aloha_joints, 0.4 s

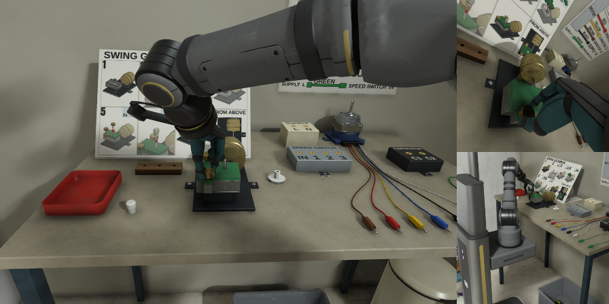R joints -58 23 -2 83 -37 78 101, 395 318 938, 0 0 -100, 81 -58 0, 10, tips 14 23 104, 13 53 105, 6 37 56. Torso joints 428. Base. Camera -33 319 1179, 90 -8 -42, -7 -100 4
[-1.011, 0.395, -0.031, 1.449, -0.646, 1.368, 1.761, 0.12, 0.014, 0.023, 0.104, 0.013, 0.053, 0.105, 0.006, 0.037, 0.056, 0.428, 0.000, 0.000, 0.000]

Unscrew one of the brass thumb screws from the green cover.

[-0.823, 0.112, 0.038, 1.823, -0.528, 0.726, 0.909, 0.00, 0.016, 0.052, 0.092, 0.019, 0.025, 0.092, 0.006, 0.037, 0.054, 0.428, 0.000, 0.000, 0.000]
